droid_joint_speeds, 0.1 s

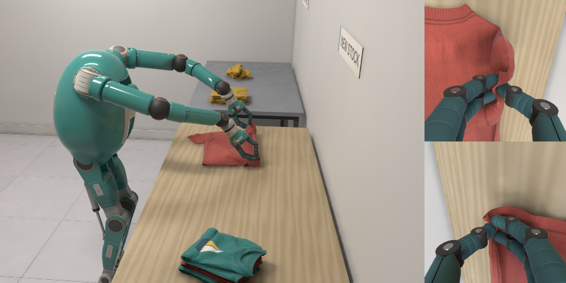R joints 78 30 -79 50 -129 43 55, 736 -160 49, 67 -1 -75, -75 0 -67, 0, tips 0 -8 145, 12 3 147, -12 4 146. L joints 85 35 -85 60 -116 51 56, 702 148 82, 56 1 -83, 83 0 56, 0, tips 0 11 145, 12 -2 147, -12 -4 146. Torso joints 486. Base. Camera 684 -2121 945, -7 92 -39, 100 8 1

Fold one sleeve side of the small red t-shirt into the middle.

[-0.03, 0.07, 0.00, 0.17, 0.03, 0.10, 0.03, 1.00, 0.000, 0.000, 0.000, 0.000, 0.000, 0.000, 0.000, 0.000, 0.000, -0.05, 0.02, 0.02, 0.10, 0.25, 0.21, -0.12, 1.00, 0.000, 0.000, 0.000, 0.000, 0.000, 0.000, 0.000, 0.000, 0.000, 0.000, 0.000, 0.000, 0.00]
